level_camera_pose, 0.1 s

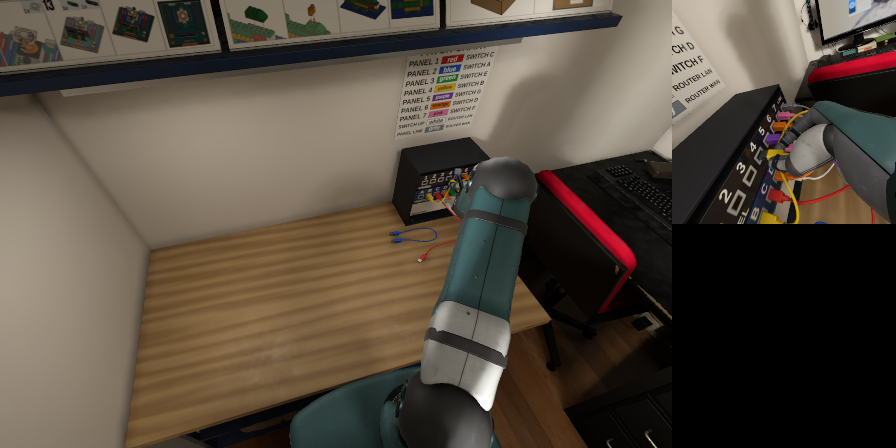R 403 705 801, -28 49 82, 96 11 27, 3, tips 14 31 125, 16 54 126, 6 45 63. Base. Head -15 49. Camera 1725, 0 75 66, 100 0 0
R601676450472549582596511527003t500500500i500500500m500500500 B500500500 E500500

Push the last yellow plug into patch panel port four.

R601677451471549582596510527000t502519494i503484493
